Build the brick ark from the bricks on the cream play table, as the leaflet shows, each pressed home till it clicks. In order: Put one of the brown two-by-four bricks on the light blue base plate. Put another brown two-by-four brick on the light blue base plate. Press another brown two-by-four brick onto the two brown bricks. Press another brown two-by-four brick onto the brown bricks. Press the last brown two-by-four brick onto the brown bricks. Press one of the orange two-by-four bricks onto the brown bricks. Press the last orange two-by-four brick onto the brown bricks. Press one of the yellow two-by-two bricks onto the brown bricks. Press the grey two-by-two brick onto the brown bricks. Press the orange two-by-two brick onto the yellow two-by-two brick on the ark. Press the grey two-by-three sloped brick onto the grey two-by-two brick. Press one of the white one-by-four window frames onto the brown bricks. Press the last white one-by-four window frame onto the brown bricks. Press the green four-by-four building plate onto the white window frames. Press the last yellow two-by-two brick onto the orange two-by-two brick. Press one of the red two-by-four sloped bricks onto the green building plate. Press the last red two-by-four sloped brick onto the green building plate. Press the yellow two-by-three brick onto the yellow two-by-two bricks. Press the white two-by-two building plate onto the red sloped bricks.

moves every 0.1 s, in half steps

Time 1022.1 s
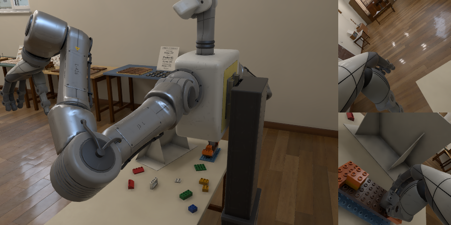C521 R568713676499600500407499538030t515527634i525573635m507573635r488546560e617608609 L404566431500600500592500460104t509510633i525388635m506387635r489387631e460571359

Rt499492500i500509500m500508500r500498505
Rt499494500i500506500m500506500r501497507
Rt500498500i500502500r501498507
Rr500499506
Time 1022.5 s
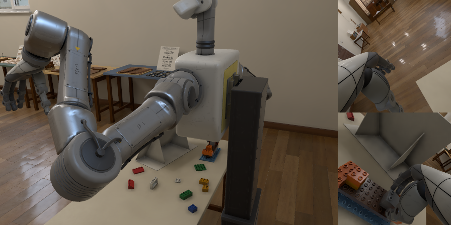C521 R568713676499600500407499538044t514520634i525581635m507581635r489543567e617608609 L404566431500600500592500460104t509510633i525388635m506387635r489387631e460571359

Rr500500504
hold
hold
R502492499
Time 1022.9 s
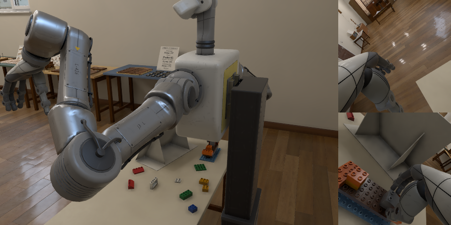C521 R568713676499600500407499538043t514521634i525581635m507581635r489543571e617608609 L404566431500600500592500460104t509510633i525388635m506387635r489387631e460571359

R502482499
R500466500
R499448498
R501452497
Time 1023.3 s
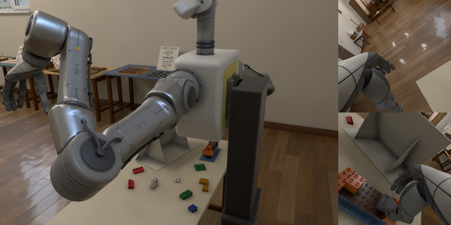C521 R568704677500600501407499538043t514521634i525581635m507581635r489543571e620602610 L404566431500600500592500460104t509510633i525388635m506387635r489387631e460571359

R502474499
hold
hold
hold
R499498498
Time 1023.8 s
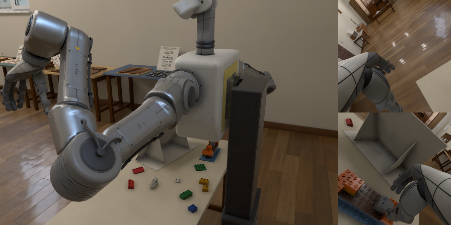C521 R568703677499600500407499538043t514521634i525581635m507581635r489543571e621599610 L404566431500600500592500460104t509510633i525388635m506387635r489387631e460571359

Rt500499501i500502501m500499500
Rt499493502i499509502m499490496
Rt497482502i495518502m498473477
Rt496476500i493525499m499469456
Rt497478497i494520497m502480458
